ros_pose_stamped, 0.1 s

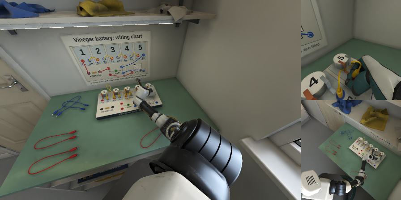R 496 -582 882, 52 -24 -82, -34 -94 6, 0, tips 24 42 106, 20 49 107, 6 45 62, -11 43 56, -22 42 51. Base. Head -50 45. Camera 53 -68 1483, 44 -54 -72, -77 -64 1
pose: {position: {x: 0.4959, y: -0.5824, z: 0.8816}, orientation: {x: 0.941, y: -0.155, z: 0.291, w: 0.080}}
gripper: {position: 0.0000}
thumb: {thumb_x: 0.0235, thumb_y: 0.0421, thumb_z: 0.1059}
index: {index_x: 0.0195, index_y: 0.0494, index_z: 0.1070}
middle: {middle_x: 0.0062, middle_y: 0.0452, middle_z: 0.0623}
ring: {ring_x: -0.0105, ring_y: 0.0426, ring_z: 0.0558}
little: {little_x: -0.0218, little_y: 0.0419, little_z: 0.0510}
base: {forward: 0.0000, left: 0.0000, turn_left: 0.000}
head: {pan: -0.881, tilt: 0.785}

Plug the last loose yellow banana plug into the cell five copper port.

pose: {position: {x: 0.4933, y: -0.5811, z: 0.8760}, orientation: {x: 0.940, y: -0.155, z: 0.292, w: 0.080}}
gripper: {position: 0.0005}
thumb: {thumb_x: 0.0220, thumb_y: 0.0633, thumb_z: 0.0896}
index: {index_x: 0.0247, index_y: 0.0292, index_z: 0.0905}
middle: {middle_x: 0.0064, middle_y: 0.0447, middle_z: 0.0625}
ring: {ring_x: -0.0099, ring_y: 0.0422, ring_z: 0.0559}
little: {little_x: -0.0216, little_y: 0.0420, little_z: 0.0513}
